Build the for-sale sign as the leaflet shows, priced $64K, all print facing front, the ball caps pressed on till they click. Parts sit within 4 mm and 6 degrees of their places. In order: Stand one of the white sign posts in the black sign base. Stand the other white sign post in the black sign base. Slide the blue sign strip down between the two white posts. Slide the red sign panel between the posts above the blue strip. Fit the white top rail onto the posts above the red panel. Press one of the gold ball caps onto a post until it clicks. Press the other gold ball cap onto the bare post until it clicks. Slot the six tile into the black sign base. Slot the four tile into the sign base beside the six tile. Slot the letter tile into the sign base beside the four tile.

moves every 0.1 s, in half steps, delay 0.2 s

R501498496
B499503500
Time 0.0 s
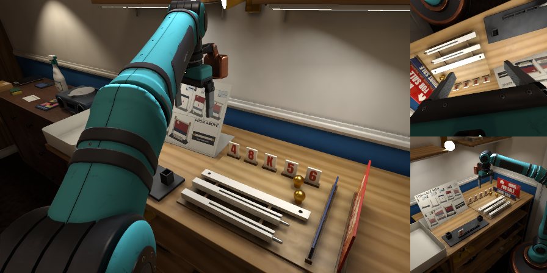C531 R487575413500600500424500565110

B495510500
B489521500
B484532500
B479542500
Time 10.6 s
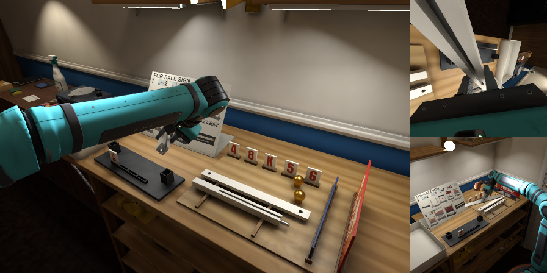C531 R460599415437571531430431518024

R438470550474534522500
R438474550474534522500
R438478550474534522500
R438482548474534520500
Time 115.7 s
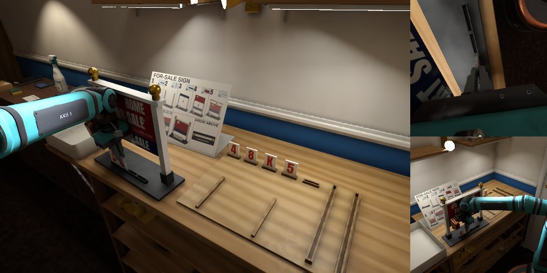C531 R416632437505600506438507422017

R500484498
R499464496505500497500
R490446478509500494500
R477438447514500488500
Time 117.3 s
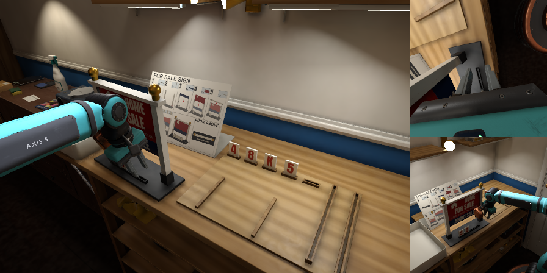C531 R446620402518597517441524423030

R617498426
R620496433501498494500
R626496446499498496500
R630494459
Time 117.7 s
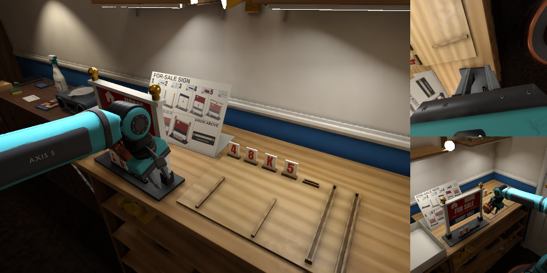C531 R466620389521596518442527423030

R631492483496500497500
R630490512494500499500
R620490546493498503500
R604488576493498507500
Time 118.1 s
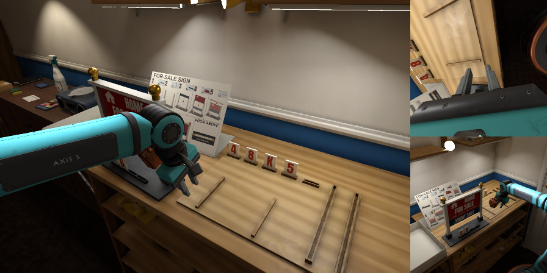C531 R487620381522596518444527422030

R584488599492498509500
R565486612492498509500
R549486619492498509500
R538486625492500511500
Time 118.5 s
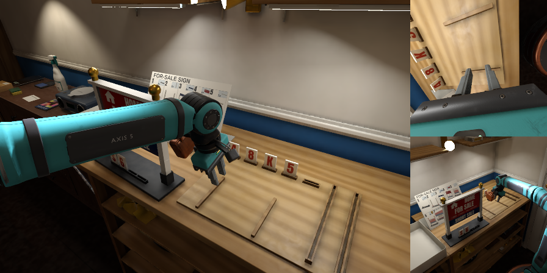C531 R506618392519597514444522420030

R531486628492500511500
R527488629492500511500
R527488629492498511500
R525488629494498511500
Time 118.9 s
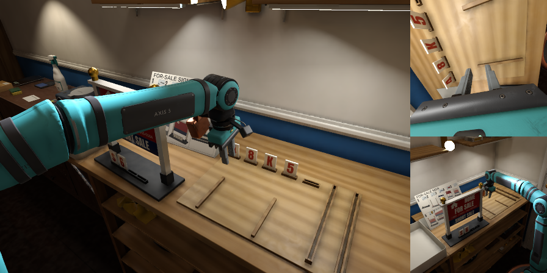C531 R514616413512599509443514419030

R525490629494498511500
R526494627494498511500
R521514616494500509500
R519542595495500507500
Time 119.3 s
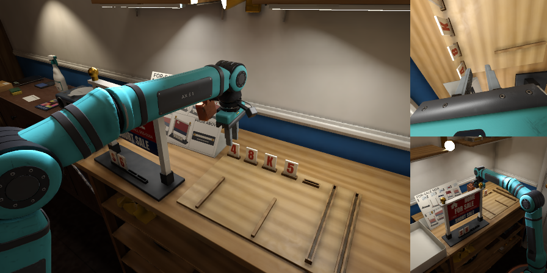C531 R518614435506600504443507418030

R512562565497500506500
R506564536
R501546514
R500524502
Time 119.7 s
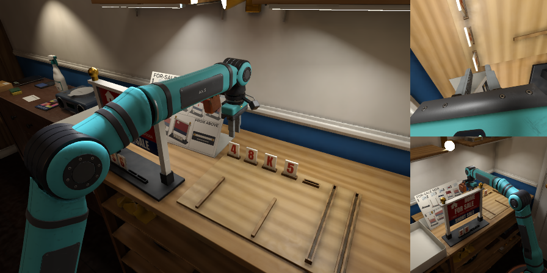C531 R522620452501600500443501418030

hold
R498500498500500500500
hold
hold
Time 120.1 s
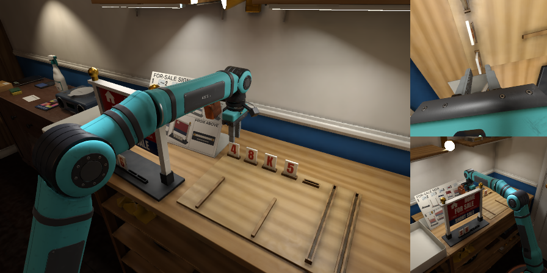C531 R522626454500600501443501418030

R500512500500500500494
R500526498
R500538498
R498536498
R498522498
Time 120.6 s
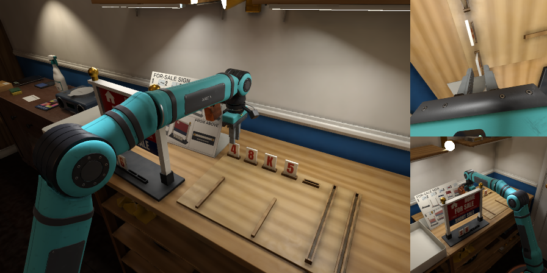C531 R523629455500600500443500418024

hold
hold
hold
R498498498498500500476
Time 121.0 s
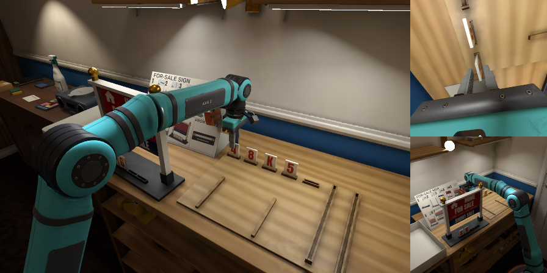C531 R523633454500600501443501418024

hold
hold
R500498500500502500500
R500494500
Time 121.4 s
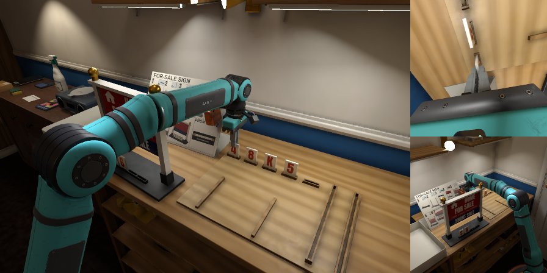C531 R522633454500600500443500418005

R500476500
R497452493
R493432472500500498500
R486428445503500494500
R480442409505500493500
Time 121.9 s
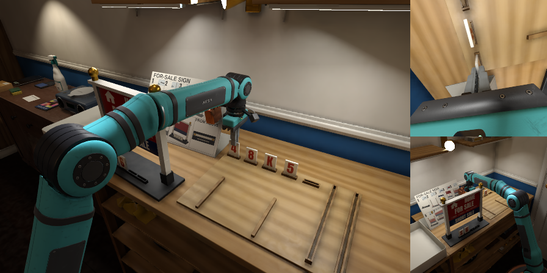C531 R523630454500600500443500418005

R473464383508500491500
R472482367506502489500
R470490362506502489500
R470490362506502489500
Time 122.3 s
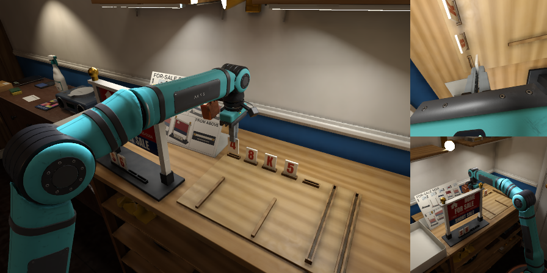C531 R520620442503600503443504418005

R468490362506500489500
R466488364506500489500
R464488363506502489500
R457490368508502489500
